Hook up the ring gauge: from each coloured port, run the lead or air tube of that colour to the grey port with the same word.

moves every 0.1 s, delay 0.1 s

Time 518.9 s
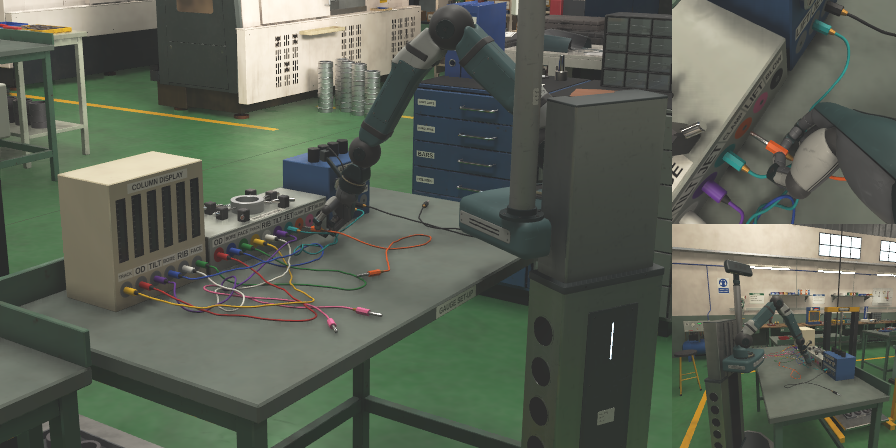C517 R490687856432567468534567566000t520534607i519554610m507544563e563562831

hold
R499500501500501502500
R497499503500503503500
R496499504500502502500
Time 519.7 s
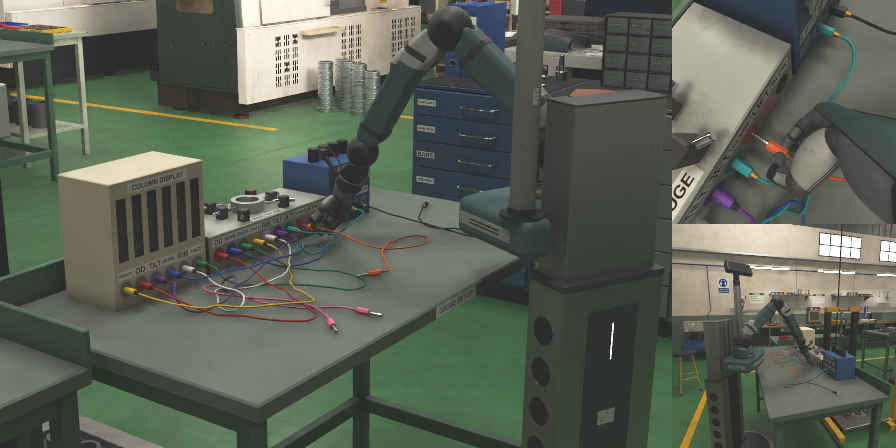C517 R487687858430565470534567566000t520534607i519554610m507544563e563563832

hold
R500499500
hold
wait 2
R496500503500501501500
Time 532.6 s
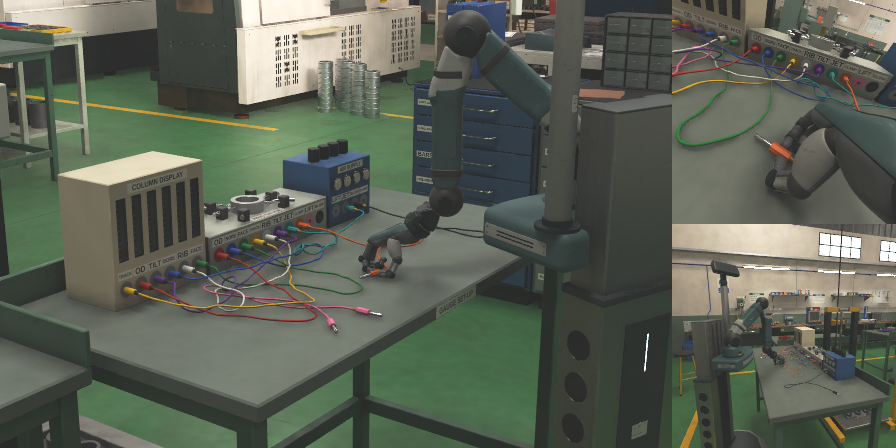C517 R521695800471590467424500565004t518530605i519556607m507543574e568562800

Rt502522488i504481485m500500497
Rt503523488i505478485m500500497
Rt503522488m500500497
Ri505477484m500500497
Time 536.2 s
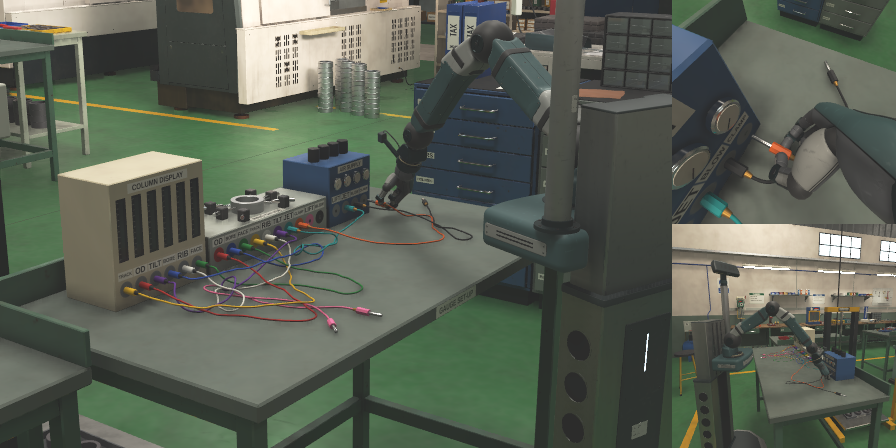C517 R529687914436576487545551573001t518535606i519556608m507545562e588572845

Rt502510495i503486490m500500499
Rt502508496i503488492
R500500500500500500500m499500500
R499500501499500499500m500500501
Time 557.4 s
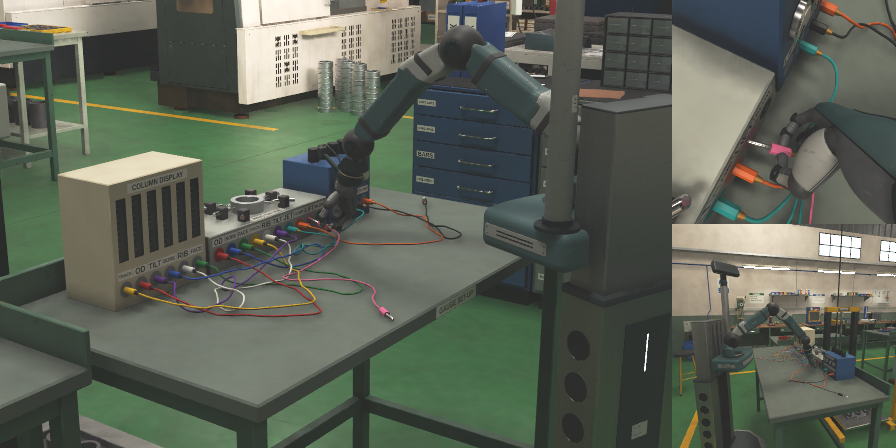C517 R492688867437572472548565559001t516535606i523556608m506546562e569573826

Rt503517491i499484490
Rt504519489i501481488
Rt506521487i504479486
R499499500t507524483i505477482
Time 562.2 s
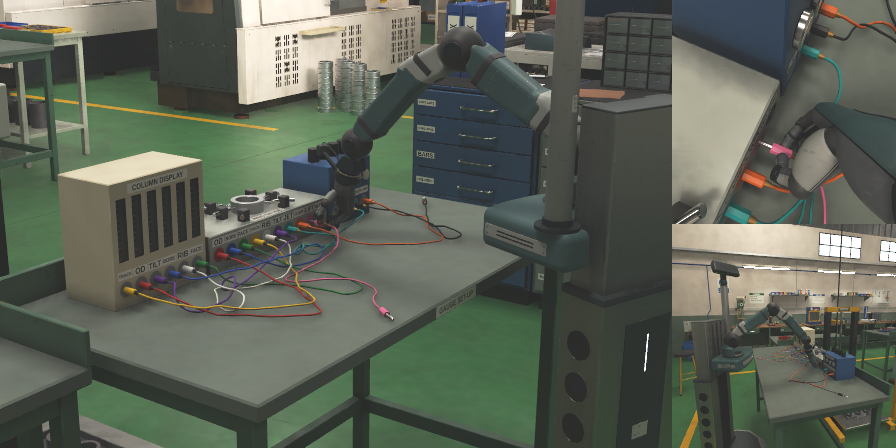C517 R490687869434571475549566558000t516535606i519556608m507545562e569573826

R497499502499500499500
R495498503499500498500
R493498504499500498500
R492499505
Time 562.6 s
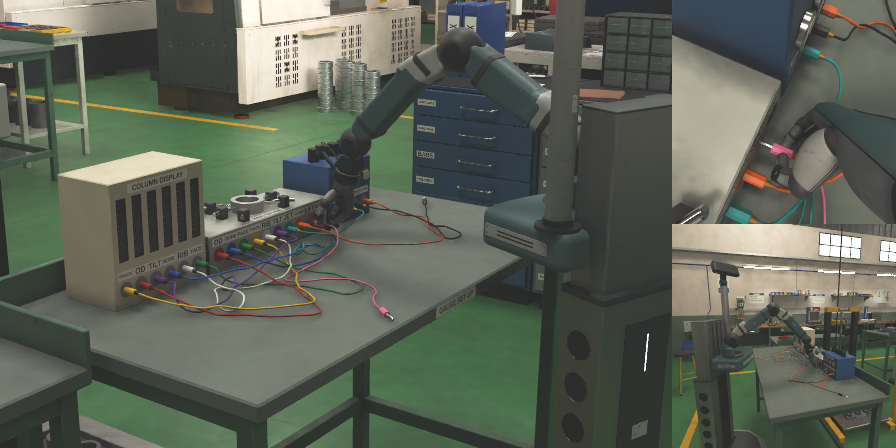C517 R490687869435572475550565557000t516535606i519556608m507545562e568574827

R494499504
hold
hold
R496499502
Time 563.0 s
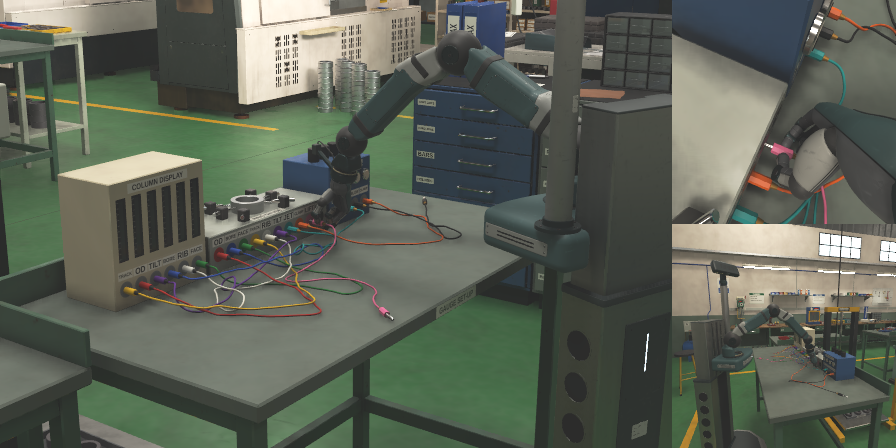C517 R489687870436572474551565556000t515536606i519556608m507545562e567575827

Rt503519489i504481487
R498499501t501507497i501492497
R500500500t500499500i500501500
R500500499t500497500i500502500
R500500499t500495499i500504499
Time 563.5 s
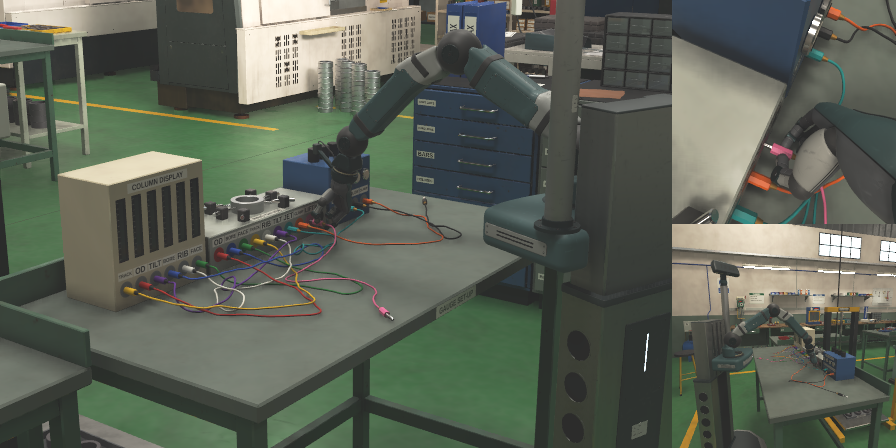C517 R489687870435572475550565557002t515534607i518558609m507545562e568575827

R504501497t501494500i500506499m500499505
R508501494i499506498m500499506
R510500493t502500501i500503500m500501507
R509500493t501502500m500500506
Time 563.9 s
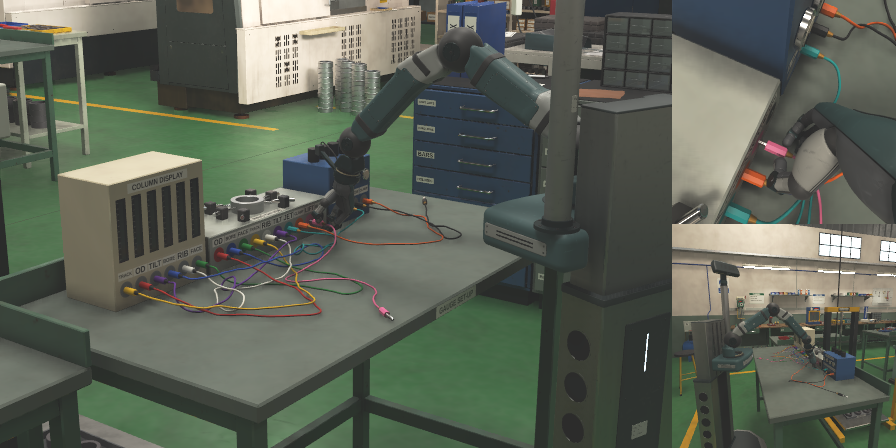C517 R491687868435572474550565557011t516528606i518564607m507544567e568573827

R505500496i500499501m500500505
Ri500499500m500499504
R500500500
hold
Rt500504500i500495500
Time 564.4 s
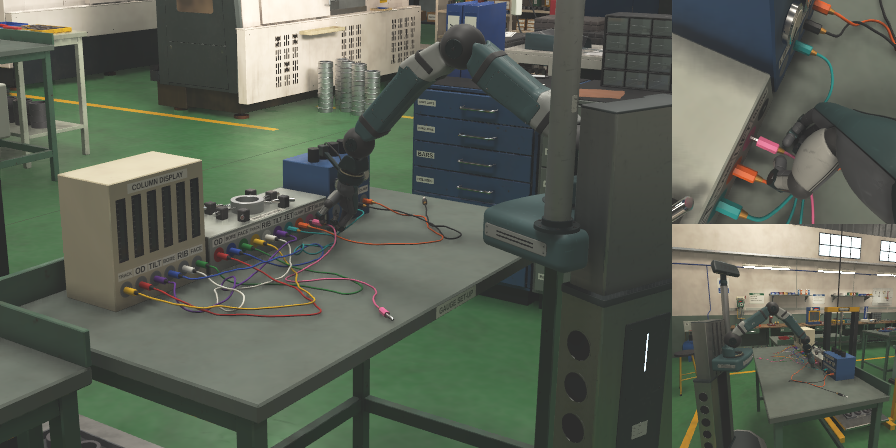C517 R493687867436572474550565557008t517530606i518564608m507543574e569572826

hold
Ri500495500
Rt501502500i501496500
Rt500502500
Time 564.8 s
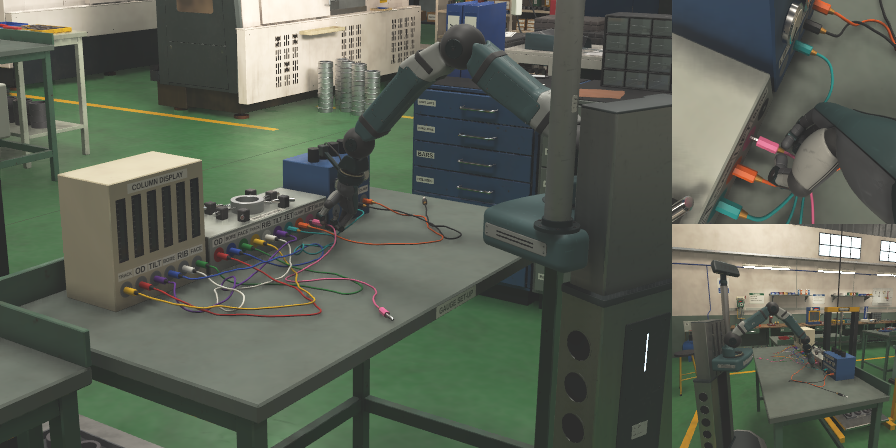C517 R493687867436572474550565557001t517534606i518558608m507543574e569572826

Rt500502500
Rt500503500
Rt500498500i500499500
Rt500502498i500496498m500500499
Rt501506496i501492496m500500497
Rt501510495i502490494
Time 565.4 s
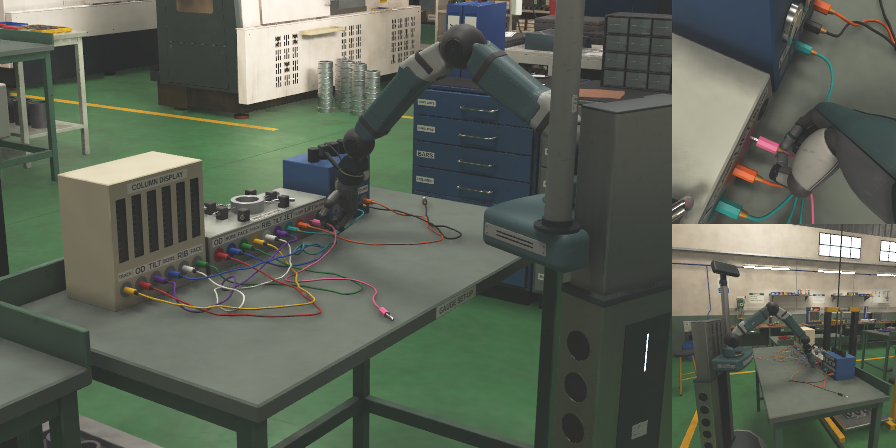C517 R493687867436572474550565557000t517536606i519555607m507543573e569572826

Rt501507497i501492496m500500497
Ri501494497m500500497
R497500502t501505498m500500497
R494500504t501504498i501495498m500500497
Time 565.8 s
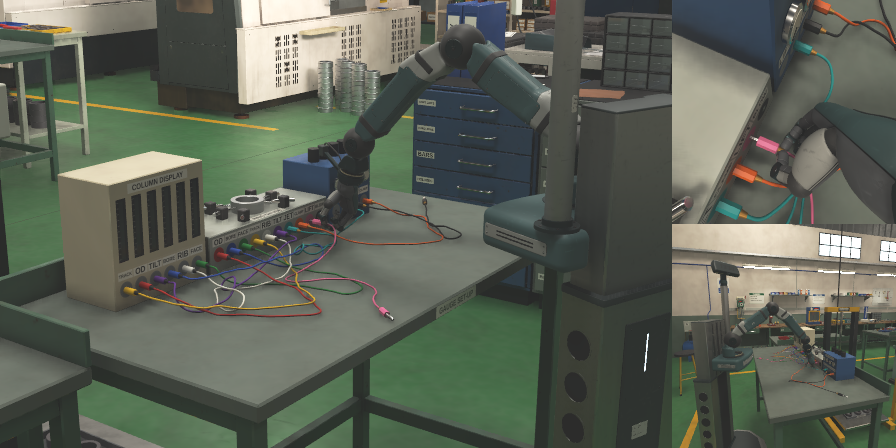C517 R493687867436572474550565557000t518538605i519553607m507544569e569572826

R492500505500500500500t500503499i500496498m500500497
R490499507t501502500i500497499m500500497
R489499507t502501500m500501498
R488499507i500497499
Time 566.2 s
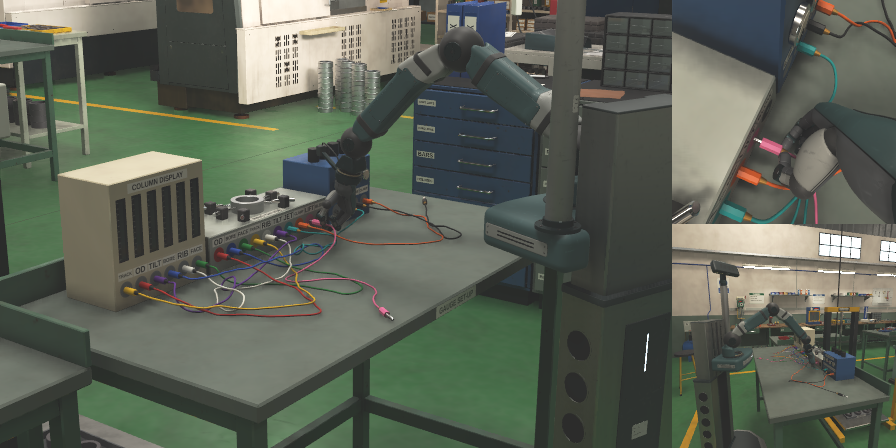C517 R491687868436572474551565556000t514538605i519554608m507544566e568573826

R490500506m500500501
Ri500498499m500500502
hold
R495500502m500500502
hold
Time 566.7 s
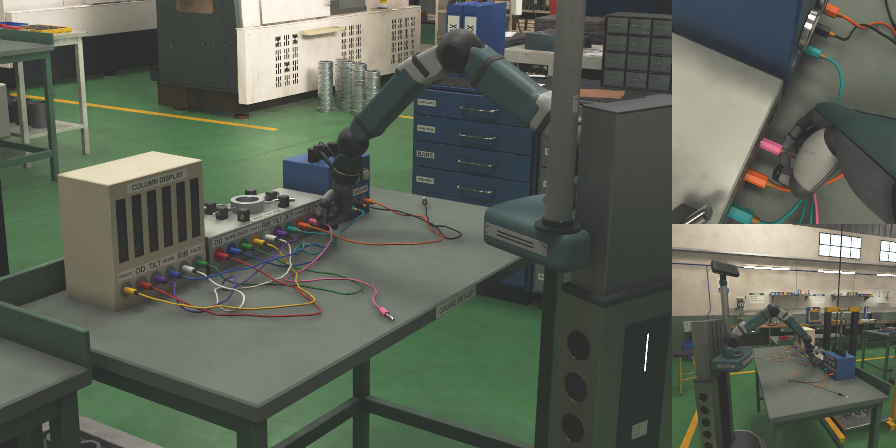C517 R490687869436572474551565556000t515537605i519554608m507544567e568574827

R494500503i501497499
R493500504i501496498
R492500504m500500499
R491500505t503502500
Rm500500498
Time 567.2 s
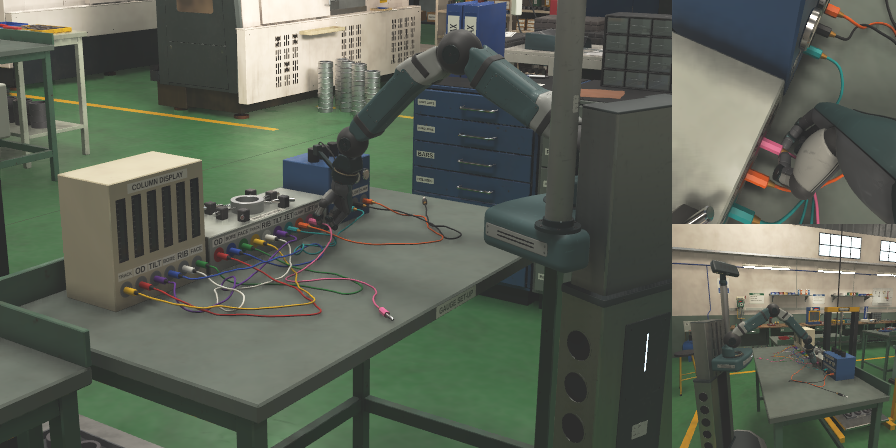C517 R489687869436572474551565556000t514537604i519554608m507544568e567575827

Rt504503500i501495498m500500497
hold
Rm500501498
R492499504
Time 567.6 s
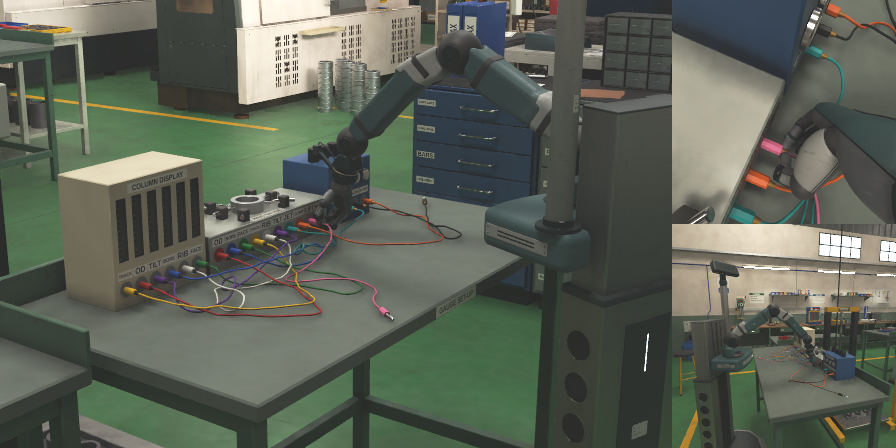C517 R489687869436572474551565556000t514537604i519554608m507544565e567575827

R495499502t504500501i500499499m500500501
R498499500500500500500t504494503i499506500m500500506
R500499500t503491502i498511500
R501500500t502491502i499511500m499500505
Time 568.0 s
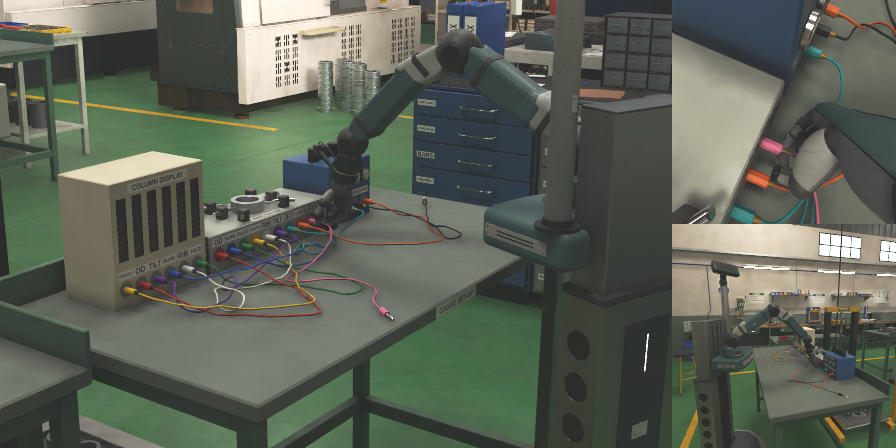C517 R489687869435572474551565556002t517534606i518558608m507544567e568574827

R502500499t500494500i499508500m499501503
R501500499t500498500i500503500m500499505
hold
hold
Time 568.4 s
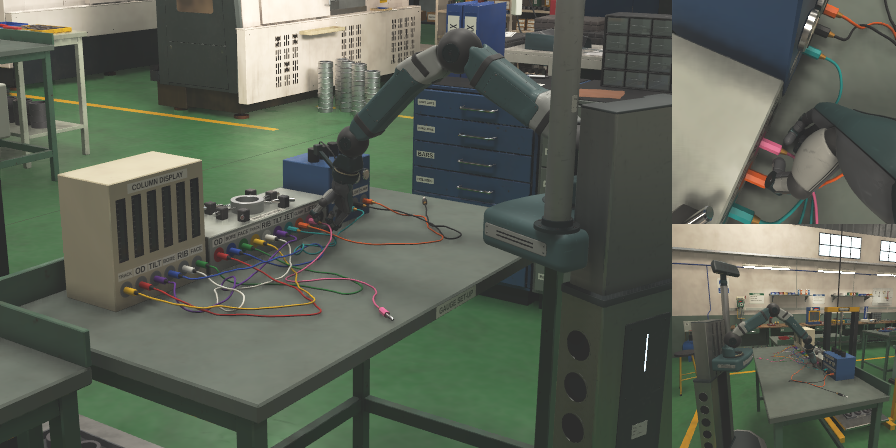C517 R490687869436572474551565556013t517527607i517567608m506544573e568574827

R509492501t499496500i499503500
R518483502
R525475496
R527472487500499499500t500499500
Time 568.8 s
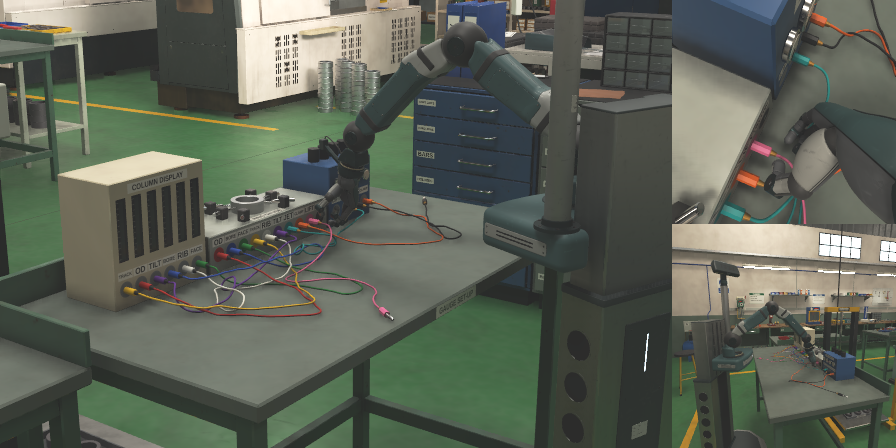C517 R495682869436572475551565556017t517524606i517570608m507543575e571570826

R519475473498498497500
R508482460496497495500
R496492453495496493500
R489499449494495491500
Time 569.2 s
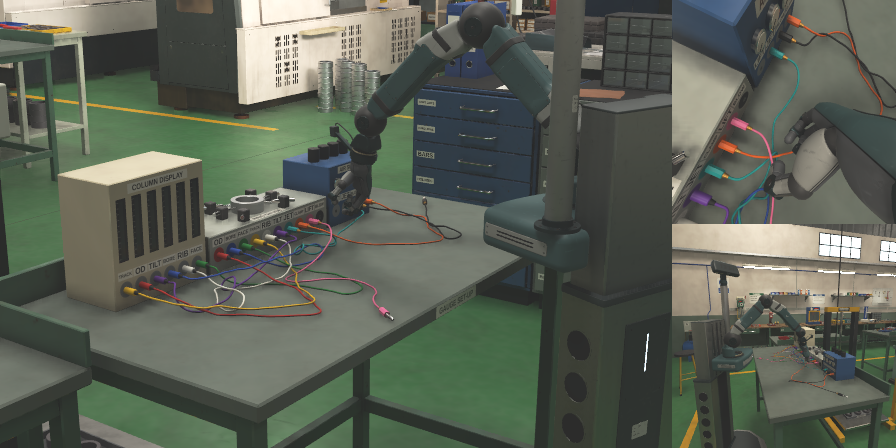C517 R501673856440574470552565556018t517524606i517570608m507543575e578560819

R488501448494495490500
R490501448495495490500
R492501448496494490500
R494501448496494489500
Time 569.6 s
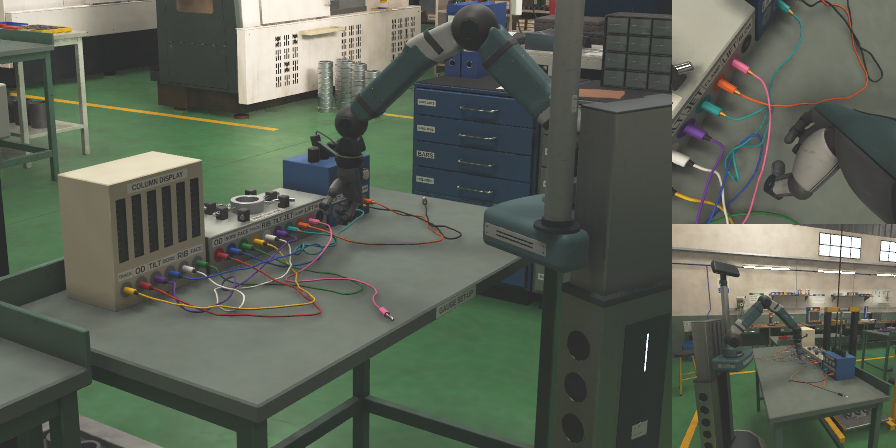C517 R497673833453579460557561555018t517524606i517570608m507543575e574560811

R497502448497495489500
R499502448498495489500
R502501449498494489500
R505501450499494488500
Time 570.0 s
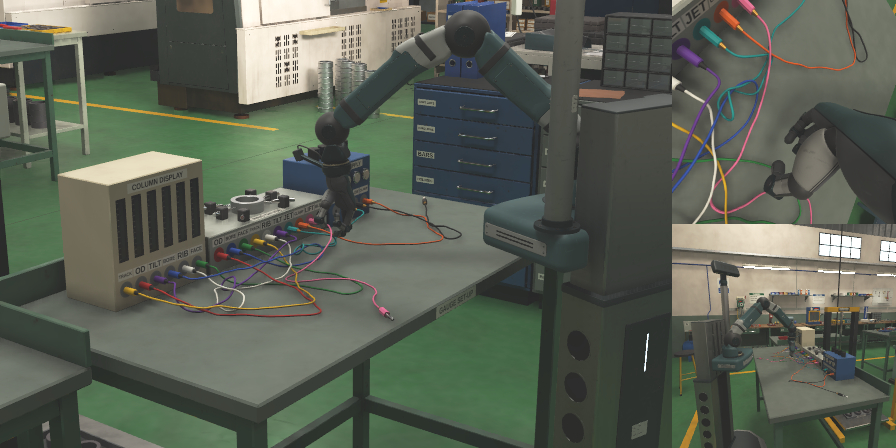C517 R497674810470584454562554557018t517524606i517570608m507543575e568562802

R506501450500495488500
R508502451500494488500
R511502452501494488500
R513502452502494488500
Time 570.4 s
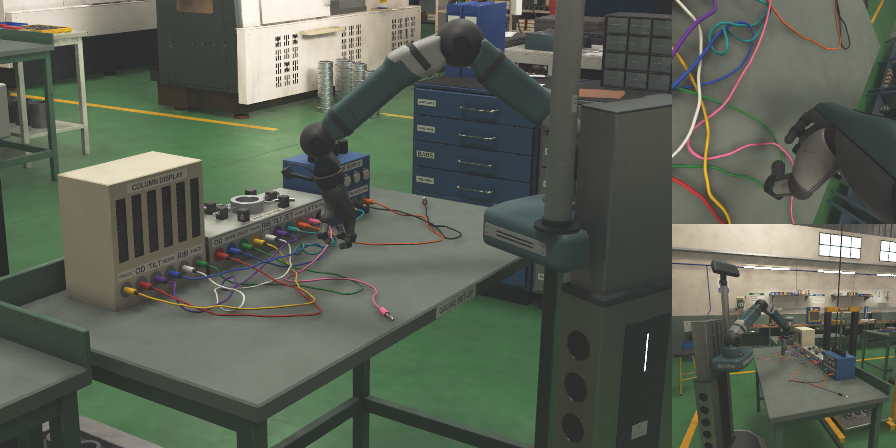C517 R500675787490587452566542562018t517524606i517570608m507543575e564566792

R516502453503494488500
R518502453504494488500
R520501454504493489500
R522502455505493489500
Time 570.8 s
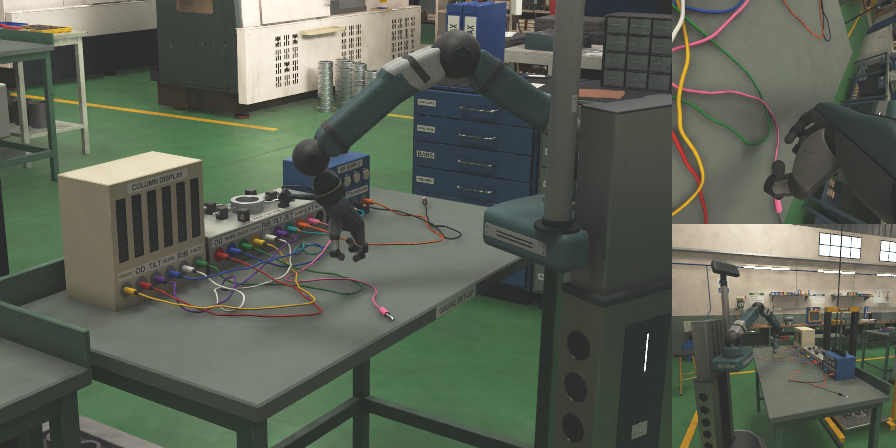C517 R509676766509590457566526570018t517524606i517570608m507543575e561570779

R524502457506493488500
R525503459507493489500
R525509463507493490500
R523516468506494491500
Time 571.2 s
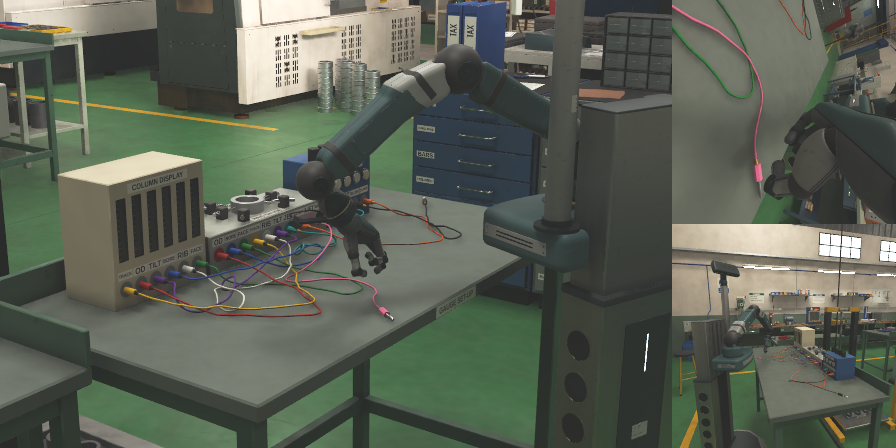C517 R520677747528591468561509579018t517524606i517570608m507543575e560575766

R515523481504496494500
R507525493
R502516500500500500500
R500506502500500500500
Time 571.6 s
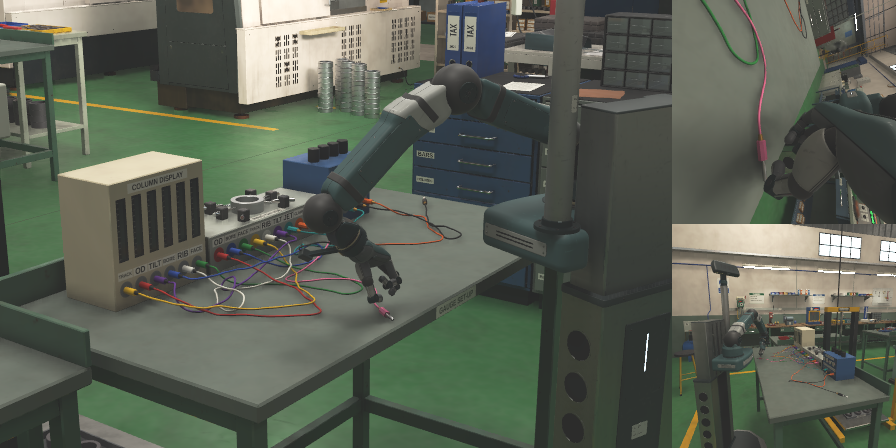C517 R526687739536590475557500582018t517524606i517570608m507543575e558584757

hold
hold
hold
hold
R500508501
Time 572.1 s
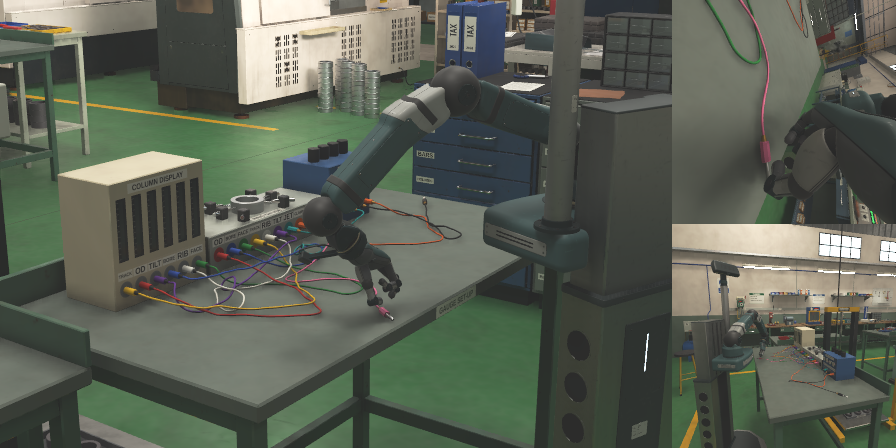C517 R526687740536590475557500582018t517524606i517570608m507543575e558585757

R500517501
R500519501
R500517501500500501500
R500510501
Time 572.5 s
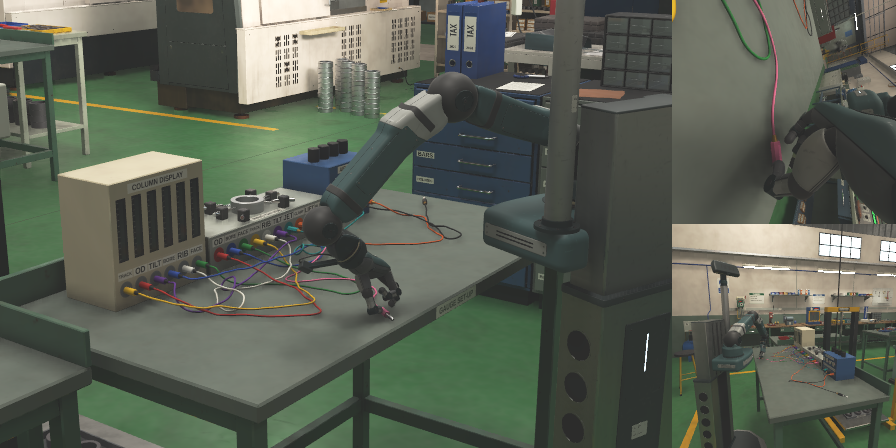C517 R526693740536590475558500582018t517524606i517570608m507543575e556588756

hold
R500503500500500500500
hold
Rt501505500i500496501
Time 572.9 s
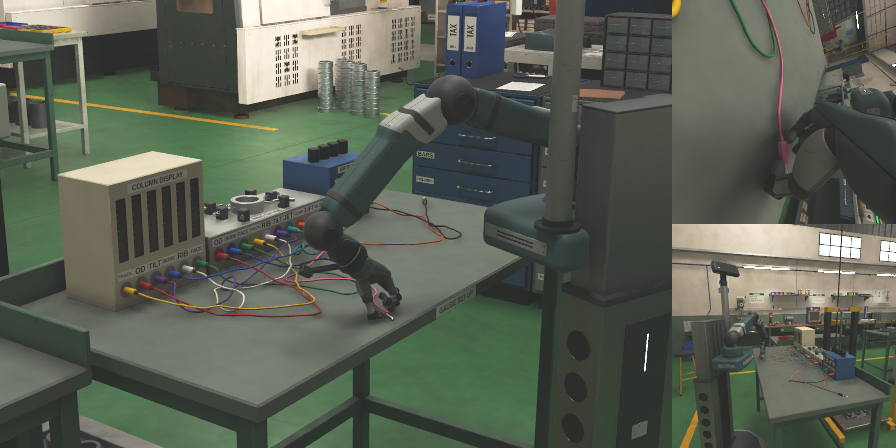C517 R526695740535590475558500582018t517524606i517570607m507543575e556589756

hold
hold
Ri500496501
Ri500496501
